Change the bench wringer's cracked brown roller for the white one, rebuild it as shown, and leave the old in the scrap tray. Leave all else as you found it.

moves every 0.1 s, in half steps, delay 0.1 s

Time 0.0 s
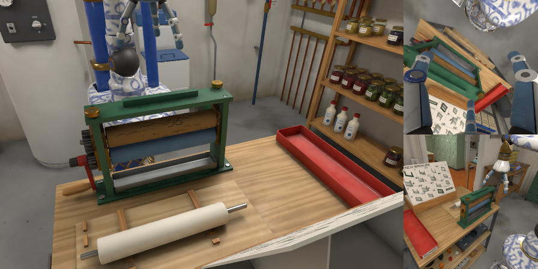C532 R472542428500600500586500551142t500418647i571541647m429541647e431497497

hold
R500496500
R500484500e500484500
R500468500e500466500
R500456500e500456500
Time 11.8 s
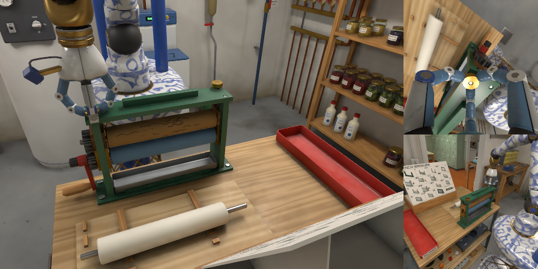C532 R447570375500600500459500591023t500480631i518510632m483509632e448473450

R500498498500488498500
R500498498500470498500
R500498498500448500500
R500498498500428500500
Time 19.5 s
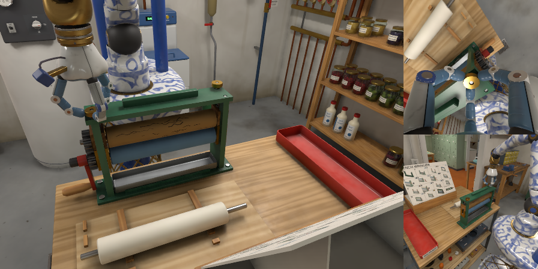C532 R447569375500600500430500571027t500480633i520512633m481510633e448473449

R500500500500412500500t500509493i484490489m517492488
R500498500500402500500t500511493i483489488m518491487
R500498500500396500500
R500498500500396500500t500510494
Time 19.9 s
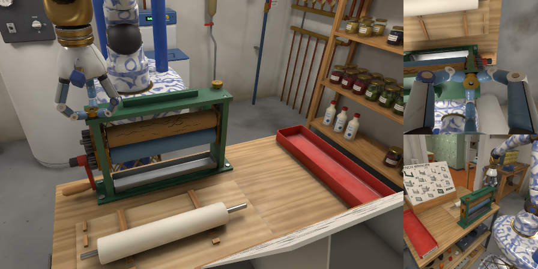C532 R447569375500600500400500502023t500481631i517511631m482508632e446473449

R500496498500396500500
R500498498500396498500i485490489m518493488
R500498498500396498500
R500496498500396500500
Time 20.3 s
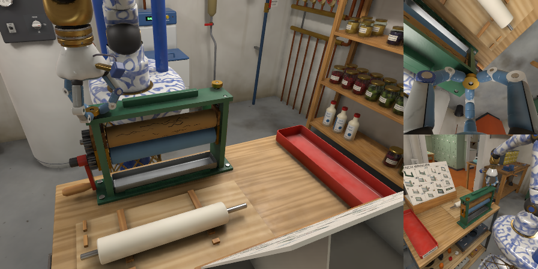C532 R447569375500600500428500430023t500481632i517510631m482508632e444473449

R500498498500394500500
R500498498500394500500
R500496498500396500500
R502498499500396500500
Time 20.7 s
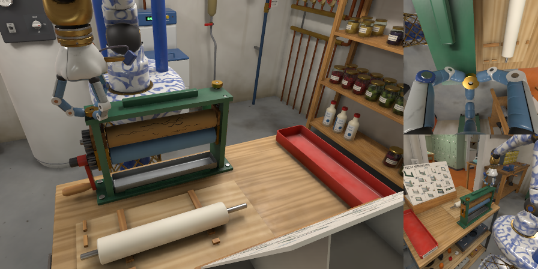C532 R447569375500600500499500400023t500481632i517510631m483508632e443473449

R502498499500396500500
R502496500500396500500
R502498500500396500500
R502498500502396500500
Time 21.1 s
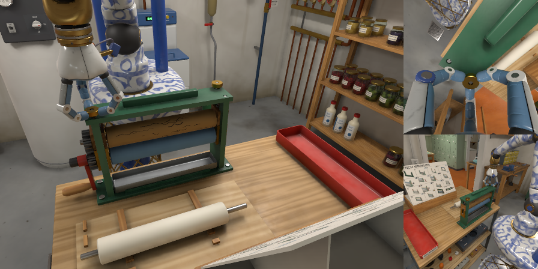C532 R447569375500600500563500422023t500481632i517510631m483508632e442473450

R502498500502396500500
R502498500500396500500
R502496500500394500500
R502498500500394500500
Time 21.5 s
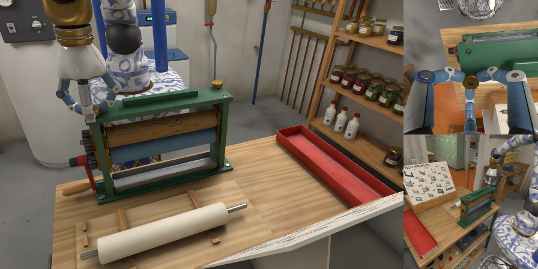C532 R447569375500600500600500490023t500480632i517510631m483508632e440473449

R500498500500396500500
R500496500500396500500
R500498500500396500500
R500498500500400500500
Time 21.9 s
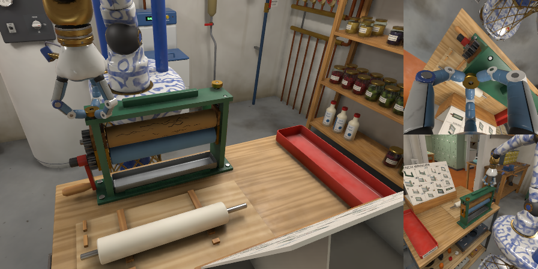C532 R447569375500600500577500564023t500481632i517510632m483508632e439473449

R500498500500416500500
R500498500500436500500
R500498500500464500500
hold
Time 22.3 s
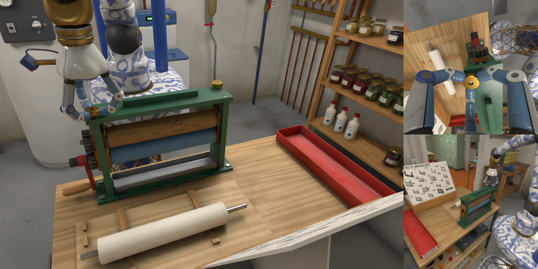C532 R447569375500600500530500595023t500481632i517510632m483509632e438473449

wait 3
R500496500
hold
hold
Rt500508495i488492493m514495492
R500496500500504500500t500503499i496497498m505498498
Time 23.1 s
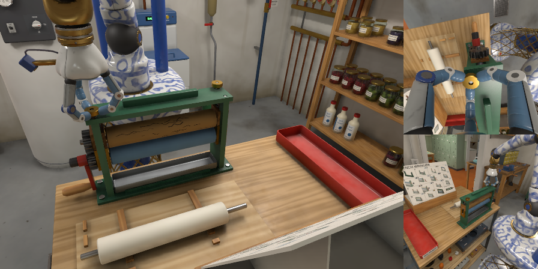C532 R447569375500600500529500596023t500481632i517510632m483509632e438473449

R500496500500524500500t500499500i499500500m499500500
R500498500500548500500i500501499
R500498500500574500500t500498499i501501499m499500499
R500498500500596500500t500498499i501501499m499501499
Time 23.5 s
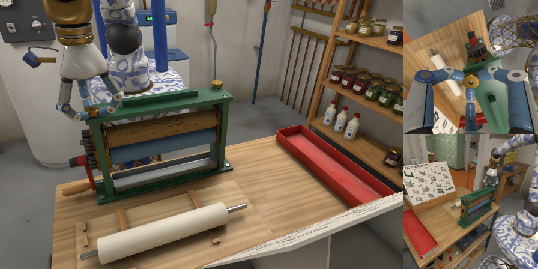C532 R447569375500600500552500585027t500479632i519510633m481510633e438473449

R500500500500606500500t500496499i502502499m497502499
R500500500500608500500t500497500i502502500
R500500500500608500500
R500500500500610500500t500499501m498501501
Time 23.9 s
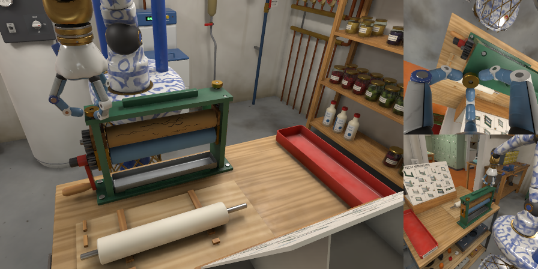C532 R447569375500600500597500523033t500475632i521512632m479511632e440473449

R500500500500610500500m499501501
R500498500500608500500
R500498500500608500500
R500500500500608500500
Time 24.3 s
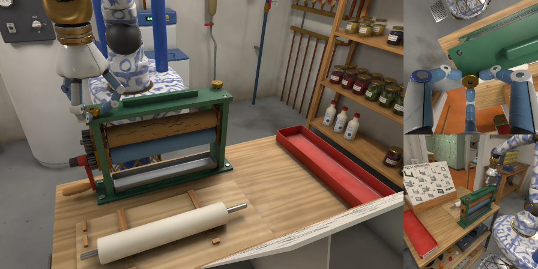C532 R447568375500600500576500435035t500474632i522513632m478512632e441473449

R500500500500608500500
R500500500500608500500
R500500500500608500500
R500500500500608500500
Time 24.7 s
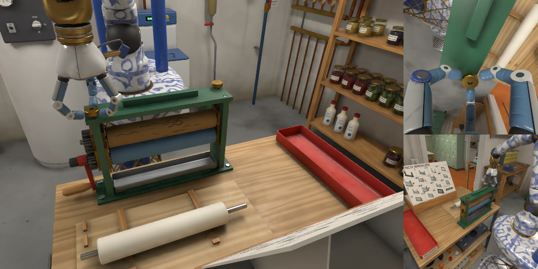C532 R447569375500600500515500401035t500474632i522513632m478512632e443473449

R500500500500608500500
R500498500500610500500
R500498500500608500500
R500500500500608500500
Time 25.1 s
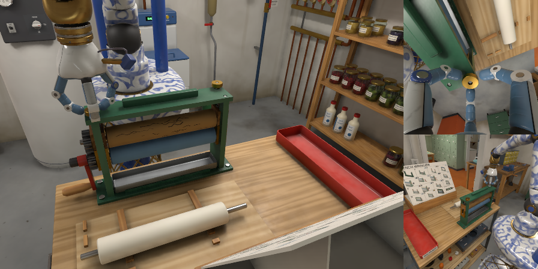C532 R447568375500600500430500428035t500474632i522513632m478512632e445473449

R500500500500608500500
R500500500500608502500
R500500500500608502500
R500500502500608500500
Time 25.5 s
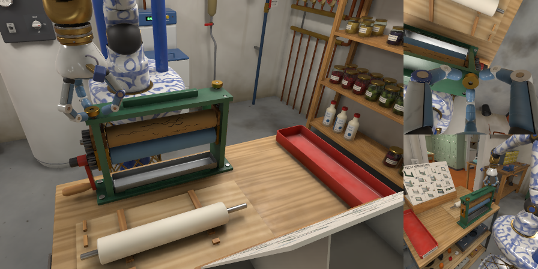C532 R447569375500600500400500502035t500474632i522513632m478512632e446473449

R500500502500610500500
R500500500500606500500
R500500500500586500500
R500498500500564500500
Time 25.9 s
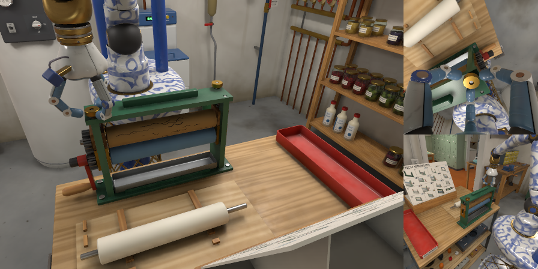C532 R447569375500600500424500566035t500474632i522513632m478512632e448473450

R500498500500536502500
hold
R500500500500500500500
hold
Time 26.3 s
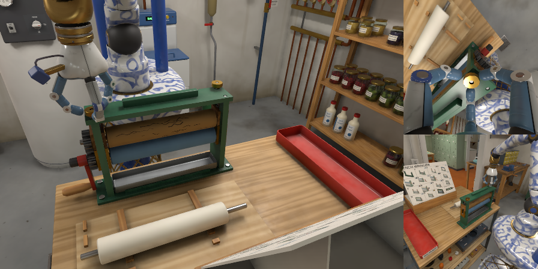C532 R447569375500600500441500581035t500474632i522513632m478512632e448473450

Rt500503500i498499500m502499500
Rt500505500i496498500m504498500
R500500500500498500500t500505500m504498500
R500500500500488500500t500504500i496498500m504498500
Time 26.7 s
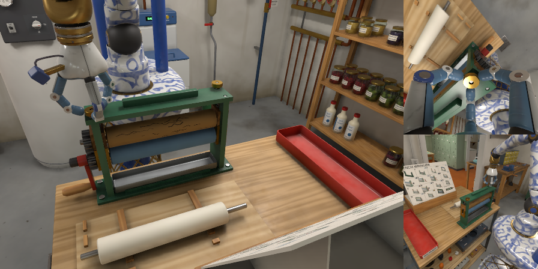C532 R447569375500600500440500580028t500478632i519511632m481511633e448473450

R500500500500474500500t500503500i501500500m502499500
R500500500500452500500t500500499i497498498m503498498
R500500500500430500500t500505496i491494494m510495493
R500500500500412500500t500510493i484490489m516492488
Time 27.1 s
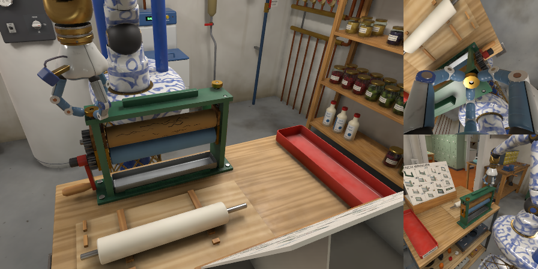C532 R447569375500600500421500561026t500480632i519511632m481510632e448473450

R500498500500400500500t500511493i484490489m517491488
R500498498500398500500
R500498498500396498500
R500496498500396498500m517492489
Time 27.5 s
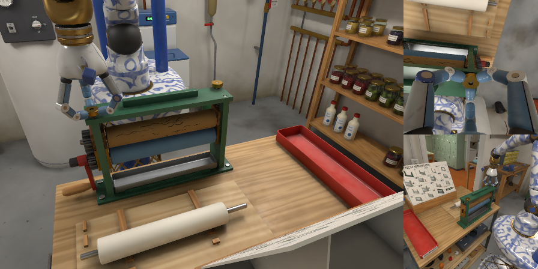C532 R447569375500600500400500492023t500481631i517510631m482509631e446473450

R500496498500396500500
R500498500500396500500
R500498498500396500500
R500496498500396500500
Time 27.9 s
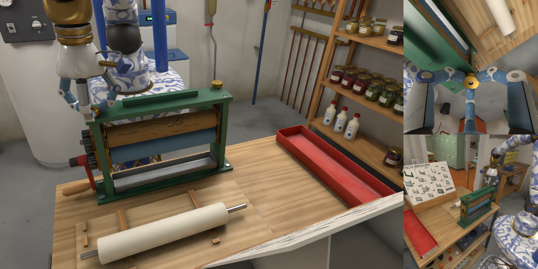C532 R447569375500600500436500423023t500481631i517510631m482509631e445473450

R500496498500396500500
R500498498500396500500
R500498498500396500500
R500498498500396500500
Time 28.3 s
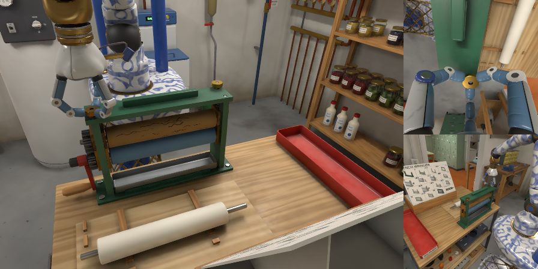C532 R447569375500600500509500400023t500480631i517510631m483509631e443473450

R500498498500394500500
R500498498500394500500
R500498498500396500500
R500498500500396500500
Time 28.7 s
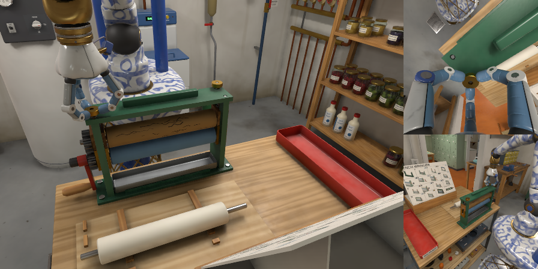C532 R447569375500600500578500437023t500480631i517509631m483509631e442473450

R500498500500396500500m516493490
R500498500502396500500
R500498498502396500500
R500498498500396500500
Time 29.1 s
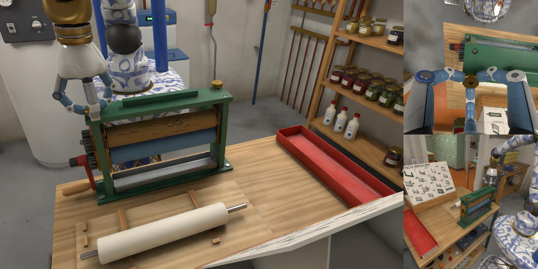C532 R447569375500600500599500510023t500480631i517509631m483509631e440473449

R500498500500396500500
R500498500500396500500
R500498500500400500500
R500498500500416500500
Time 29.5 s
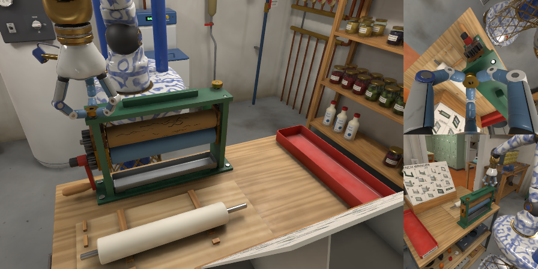C532 R447568375500600500563500578023t500480631i517509631m483509631e439473449

R500498500500436500500
R500498498500464500500
hold
hold
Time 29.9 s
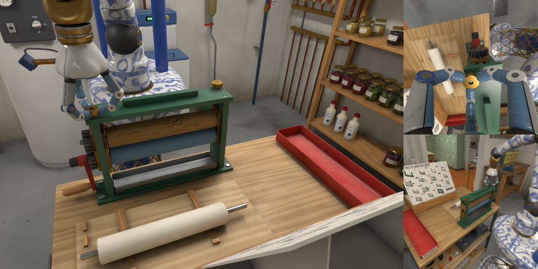C532 R447568375500600500528500596023t500481631i518510631m483509631e438473449

Rt500508495i488493492m512494492
R500498500500506500500t500503499i495497498m504498498
R500498500500524500500t500499500i500500501m500500501
R500498500500548500500t500499500i500501500m499500500
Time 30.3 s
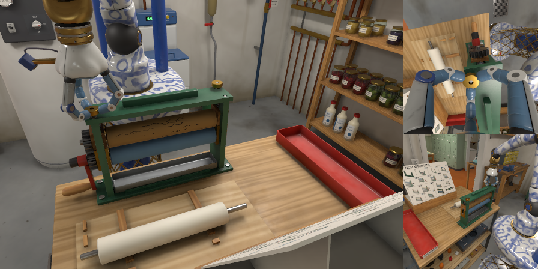C532 R447568375500600500532500595024t500480632i518510632m483510632e438473449

R500500500500576500500t500498499i501501499m499500499
R500500500500598500500t500498499i501501499m498501499
R500500500500606500500t500496499i502502499m497501499
R500500500500608500500t500497500
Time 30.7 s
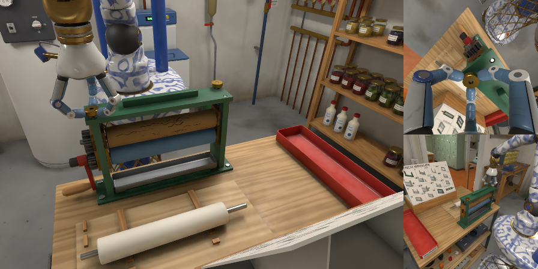C532 R447568375500600500580500560029t500477631i520511632m481511632e439473449

R500500500500610500500m498501500
R500498500500610500500t500499501i501501501m498501501
R500498500500608500500
R500500500500608500500t500500501m499501501
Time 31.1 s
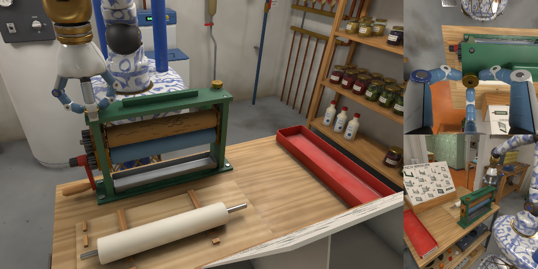C532 R447568375500600500596500471035t500474632i522512632m478512632e441473450

R500500500500608500500
R500500500500608500500
R500500500500608500500
R500500500500608500500
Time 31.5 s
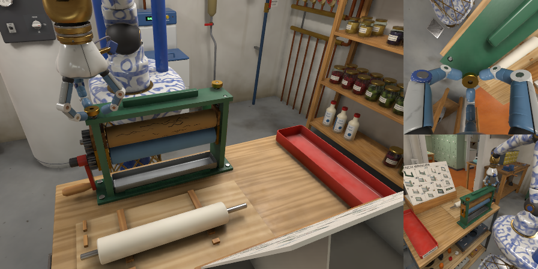C532 R447568375500600500544500410035t500474632i522513632m478513632e442473450

R500500500500608500500
R500498500500608500500
R500498500500608500500
R500500500500608500500
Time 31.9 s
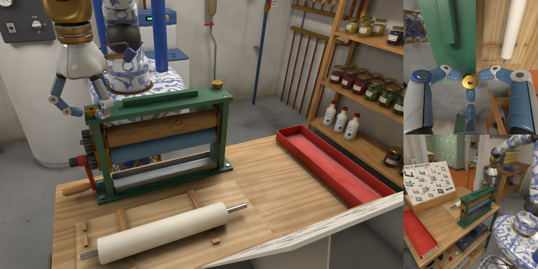C532 R447568375500600500465500406035t500474632i522513632m478513632e444473450

R500500500500608500500
R500500500500608500500
R500500500500610500500
R500500500500610500500
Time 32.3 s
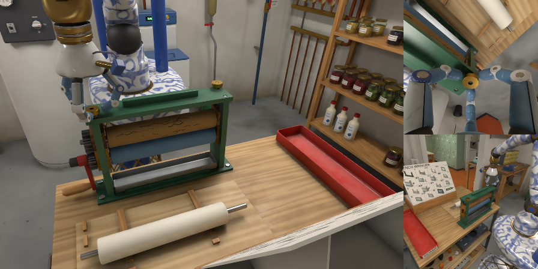C532 R447568375500600500412500453035t500474632i522513632m478513632e445473450

R500500500500608502500
R500500500500608502500
R500500500500608500500
R500500502500604500500
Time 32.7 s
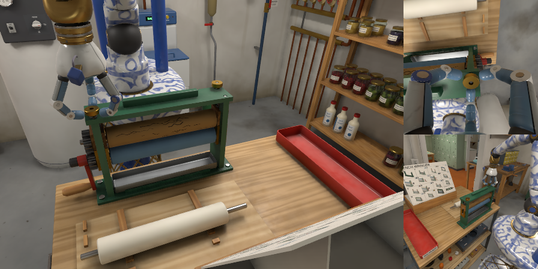C532 R447568375500600500406500533035t500474632i522513632m478513632e447473450

R500498502500588500500
R500498500500564500500
R500500500500534500500
R500500500500512500500
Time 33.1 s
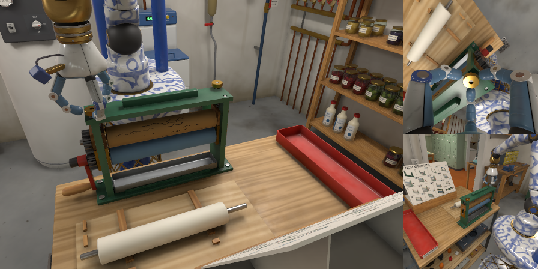C532 R447568375500600500439500579035t500474632i522513632m478513632e448473450

hold
hold
R500500500500498500500t500503500i498499500m502499500
R500500500500496500500t500505500i496498500m504498500
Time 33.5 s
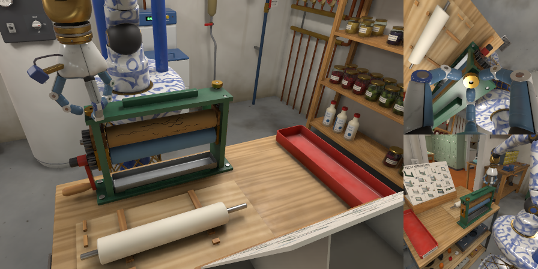C532 R447568375500600500441500581034t500475632i522512632m478513632e448473450

R500500500500488500500t500505500
R500500500500474500500t500504500i496498500m504498500
R500500500500452500500t500500501i500500501m504498500
R500500500500430500500t500502497i494496496m506497496
